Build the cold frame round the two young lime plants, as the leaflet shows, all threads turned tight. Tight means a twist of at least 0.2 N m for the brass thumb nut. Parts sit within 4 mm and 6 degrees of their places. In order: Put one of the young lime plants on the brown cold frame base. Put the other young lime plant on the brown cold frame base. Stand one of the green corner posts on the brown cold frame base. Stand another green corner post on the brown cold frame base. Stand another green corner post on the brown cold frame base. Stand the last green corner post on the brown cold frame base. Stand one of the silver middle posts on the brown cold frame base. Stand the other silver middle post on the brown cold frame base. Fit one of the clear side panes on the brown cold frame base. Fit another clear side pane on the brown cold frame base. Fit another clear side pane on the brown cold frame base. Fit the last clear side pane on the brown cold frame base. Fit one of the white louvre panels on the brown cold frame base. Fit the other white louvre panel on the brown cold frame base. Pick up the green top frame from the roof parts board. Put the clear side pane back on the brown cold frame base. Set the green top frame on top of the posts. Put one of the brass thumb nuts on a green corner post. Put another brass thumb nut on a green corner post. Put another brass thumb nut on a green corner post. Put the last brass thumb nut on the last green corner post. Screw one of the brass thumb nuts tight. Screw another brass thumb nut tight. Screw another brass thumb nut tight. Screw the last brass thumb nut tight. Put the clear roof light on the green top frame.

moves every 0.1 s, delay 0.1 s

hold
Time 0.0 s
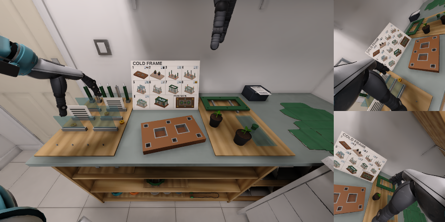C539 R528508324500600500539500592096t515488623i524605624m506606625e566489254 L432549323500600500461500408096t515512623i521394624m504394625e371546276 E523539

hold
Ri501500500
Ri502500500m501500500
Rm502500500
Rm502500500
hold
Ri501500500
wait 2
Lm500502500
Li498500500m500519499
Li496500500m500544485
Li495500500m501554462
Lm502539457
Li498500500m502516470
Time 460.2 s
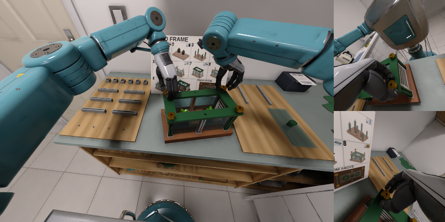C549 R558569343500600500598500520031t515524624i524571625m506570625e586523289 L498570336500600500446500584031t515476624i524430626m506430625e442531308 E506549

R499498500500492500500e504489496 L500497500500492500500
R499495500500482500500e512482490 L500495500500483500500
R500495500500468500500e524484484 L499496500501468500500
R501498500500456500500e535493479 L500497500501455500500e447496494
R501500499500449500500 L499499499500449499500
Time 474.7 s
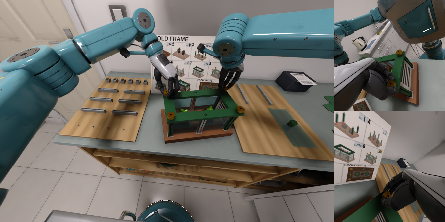C549 R558570343500600501591500542016t515531624i524561625m506564625e591512283 L498570336501600499428501570018t516469624i524438625m506435625e430533308 E506549

R499501499500516500500t500499500i500501500m500501500 L500500499501516501500t500501500i500499500m500499500
R499500499500506500500t500499500i500502500m500502500 L499500500501507502500t500501500i500499500m500498500
Rt500498500i500502500 Lt500502500i500498500m500498500
Rt500498500i500502500m500502500 L501500500501500501500t500502500i500497500m500497500
Rt500495500i500507500m500505500 L500500500t500505500i500494500m500496500
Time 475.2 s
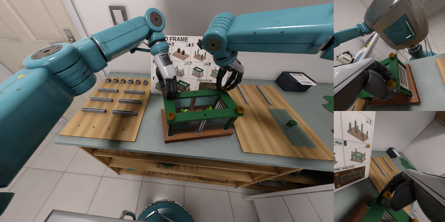C549 R558570343500600500598500520021t515529624i524563626m506567626e583511286 L498570336500600499446501584022t516472624i524436625m506433625e442532308 E506549

Rt500495500m500504500 Lt499504500i500494500m500498500
Rm500502500 Lt499503500
hold
hold
R500497500500492500500e504494496 L500497500500492500500
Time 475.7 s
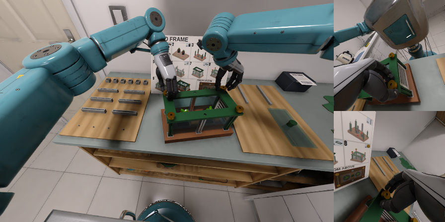C549 R557570343500600500598500521032t515524624i524570626m506571626e583511286 L498570336500600500446500584031t515476624i524430625m507430625e441532308 E506549

R500495500500482500500 L500494500500482500500
R500495499500467500500 L499495499500467500500
R500498499500455500500 L499499499500455500500e447499495
R500500500500450500500e540499476 L499500500500449499500
R500500500500449500500 L500499499499448499500
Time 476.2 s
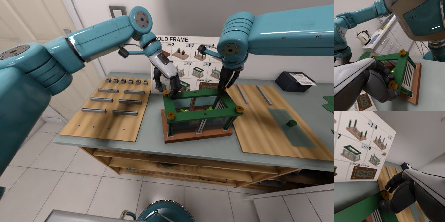C549 R558569343500600500574500568032t515524624i524570626m506571626e593509281 L498569336499600501411499545031t515476624i524430625m507430625e427532307 E506549

R501500499500449501500 L500498499499449499500
R501500499500450501500 L501499499500450499500e472476486
R501500500500452501500e528514479 L501500499500452499500
R501500501500454500500 L500500499500454499500
R501499501500455500500 L500500499499455499500
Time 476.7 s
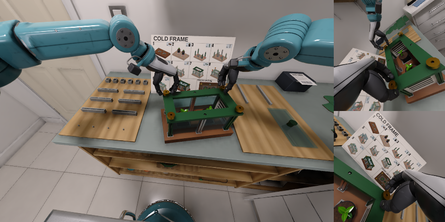C549 R558569343500600500493500600032t515524624i524570626m506571626e611514269 L498569336499600500410499457031t515476624i524430625m507430625e409522301 E506549

R501501501500455501500 L501501499499455499500
R501500502500454501500 L501500500500454500500
R501500501500453500500e497526512 L501499501500452500500
R501501500500451500500t500501500i500498500m500498500 L501500501500450500500t500499500m500501500
R500502501500449500500 L501501501500449500500t500495499i500502499m500503499e546485504
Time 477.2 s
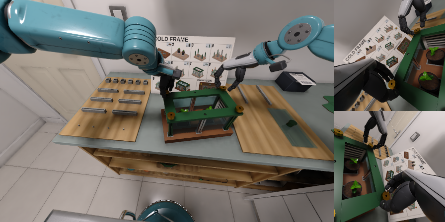C549 R558568343500600500421500562032t515524624i524570626m506571626e615524268 L498568336500600500471500404031t515476624i524430625m507430625e417510300 E506549

R500501501500448500500t500505500i500496500m500496500 L501501500500448500500t500497500i500503500m500503500
R499502500500447500500t500505500i500494500m500495500 L500501500499447501500t500496500i500504500m500505500e551494502
R499503500500451500500t500505500i500494500m500494500 L500503500499451501500
R499503500500463499500t500505500i500494500m500494500 L500504500499463501500t500497500i500504500m500505500
R499503500500478499500t500499500i500494500m500497500 L500504499500478500500t499500500i500504500m499500500
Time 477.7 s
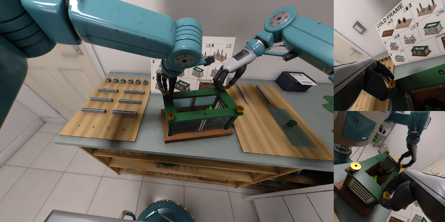C549 R558569343498600500403498477020t515528625i524563626m506564626e598531284 L498569336500600500557500418022t516472624i524434625m507435625e441506301 E506549

R500502500500494498500i500494500m500500499 L500502499500494500500t500502500i500504500m500499500
R501502500500511498500t500507498i499498499m500497499 L501501499500511500500t500497499i500500499m500502499
R502502501500531498500t500514496i499498498m500495498e537498477 L500501499500531500500t501491498i499502499m500505498e474493500
R501501500500547499500t501518495i499496497m500493497 L500500499500547500500
R500500499500554500500t502516496i499494498m500492497 L499499499500554500500i499504499
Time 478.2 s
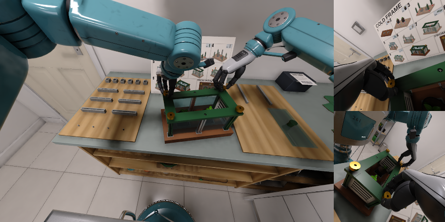C549 R558570343500600500401500485017t515529624i524560625m506563625e598531284 L498570336500600500550500413020t516471624i524436625m506436625e440506301 E506549

R500500499501554501500e537490465 L500500500500554500500t499492498i499505499m500506498e450508496
R500500499501551501500 L500499500500551499500t499490497i499506498
R500500499501549501500m499491497 L500499499500548499500t499488497m500507498
R500500500500547501500 L499499500500547499500
R500500500500546500500e501480493 L499499501500546499500e474516496
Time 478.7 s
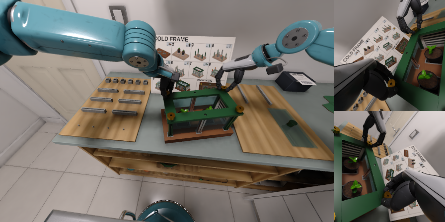C549 R558570343500600500435501576016t515530624i524560625m506563625e615526268 L498570336499600500452500412018t516469624i523437625m506437625e417511300 E506549

R500500499500545500500 L499499501500545499500
R499500499501545500500 L500499501501545500500
R499500500500546500500e481483514 L500499501501545500500
R499501500500548500500 L499499501500547500500
R499501500500549500500 L499500501500549500500
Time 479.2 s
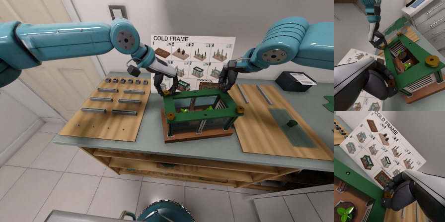C549 R558569343500600500512500599016t515530624i524560625m506563626e611516269 L498570336499600500403499475018t516469624i523437625m506437625e409521301 E506549

R500500500500551500500e462487526 L500500500500552499500t498489497m500507497
R500501500499554500500 L501500500501554500500
R499501499499555500500 L501500500501555500500
R499501499499553500500t502512497i499495499m500492497e456500524 L501500500500553500500t499491497i500504499m500506498
R499501499499539499500t501504499i500498499m500497499 L501500499500539500500t500497499i500501500m500502499
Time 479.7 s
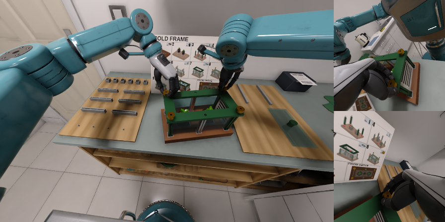C549 R558570343499600500583500556016t515530624i524560625m506563626e593512282 L498570336500600500418500557018t515470624i523437625m506437625e427532308 E506549

R498501499500522499500t500499500i500501500m500501500e477494507 L500500499501522501500t500501500i500499500m500499500
R498500499500509500500t500499500 L499500500501509502500t500501500i500499500m500499500
R499500499t500499500i500502500m500502500 Lt500501500i500498500m500498500
Rt500498500i500502500m500502500 Lt500502500i500497500m500498500
Rt500495500i500507500m500505500 L500500500t500504500i500496500m500496500
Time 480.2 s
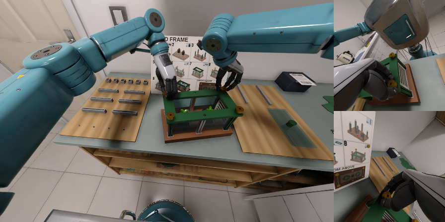C549 R558570343500600500598500520021t515528624i524562625m506566626e582511286 L498570337500600500445500584022t516472624i524435625m506434626e441532308 E506549

Rt500495500i500510500m500505500 Li500498500m500496500
Ri499507500 L500500500500500500500t500503500i500498500
hold
R500500500500499500500i499500500m500500499 L500500500500499500500i500498500
R500497500500492500500i500499500 L500497500500492500500i500499501
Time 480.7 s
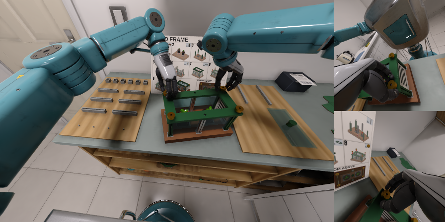C549 R557570343500600500598500521033t515523624i524571625m506571626e583511286 L498570337500600500445500584030t515476624i524431625m506430626e441532308 E506549

R500495500500482500500 L499495500500483500500
R501495500500468500500 L499496500500468500500e459499498
R501498500500456500500e535495480 L500498500500455500500e448497495
R500500500500450500500 L500499499500449500500
R500499499500448500500 L500499499500448499500
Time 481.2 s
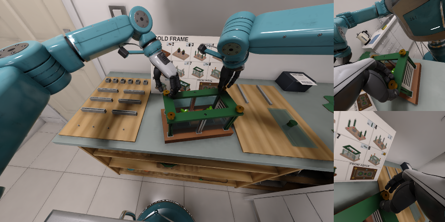C549 R558568343500600500574500567032t515523624i524570625m506570625e592508281 L498569336499600500411499545031t515476624i524430626m506430626e427531307 E506549

R501499499500449501500e540510474 L500500499500449499500e460483485
R501500500500450501500 L500499499500450499500
R501500500500452500500 L500499499500452499500
R501501500500454500500 L501500499500454499500
R501501501500455501500e515516489 L501500499499455499500e504471494
